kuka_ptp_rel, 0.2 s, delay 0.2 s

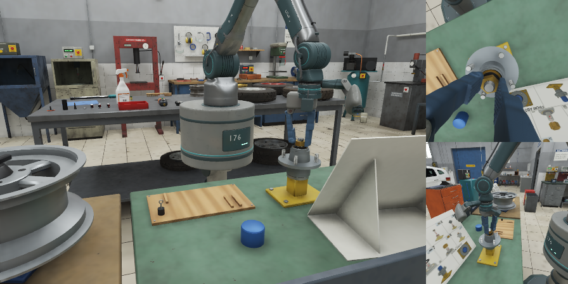R joints 3 34 112 1 34 50, 538 -29 184, 0 1 -100, 81 59 0, 26. Torso joints 262. Base. Camera 1096 -707 418, -82 51 -27, 53 85 0

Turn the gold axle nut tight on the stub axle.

PTP_REL {A1 0.82, A2 -0.08, A3 0.21, A4 0.71, A5 -0.26, A6 23.29}
GRIP(0.1)
